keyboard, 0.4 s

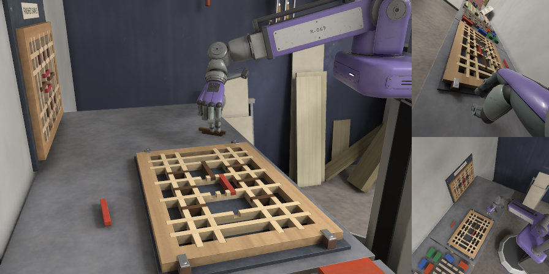R 32 337 1022, 0 100 -2, -22 -2 -98, 22, tips 15 29 122, 24 66 123, 6 66 123, -8 31 79, -18 32 70. Base. Camera 1202, 0 34 94, 100 0 0

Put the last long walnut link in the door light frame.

> a9 f9 w81 e6 x1
